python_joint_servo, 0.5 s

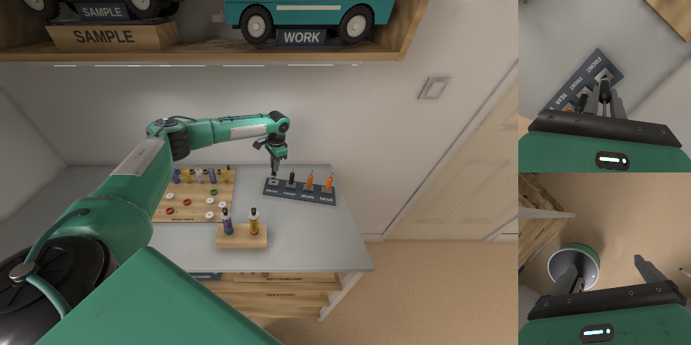R joints 11 78 -16 125 -102 93 -142, 414 -429 144, 0 0 -100, 0 -100 0, 110. L joints 82 39 -90 69 86 -83 -6, 720 317 118, -1 0 -100, 59 81 0, 20. Torso joints 663. Base. Head 31 41. Camera 128 41 661, 64 38 -66, 51 -86 0
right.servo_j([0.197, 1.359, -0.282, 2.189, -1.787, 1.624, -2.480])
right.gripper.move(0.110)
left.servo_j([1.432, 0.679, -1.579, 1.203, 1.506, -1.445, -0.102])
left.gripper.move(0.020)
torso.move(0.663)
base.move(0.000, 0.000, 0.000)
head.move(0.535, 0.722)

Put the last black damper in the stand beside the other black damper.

left.servo_j([1.416, 0.673, -1.577, 1.196, 1.500, -1.428, -0.108])
left.gripper.move(0.000)
head.move(0.532, 0.723)
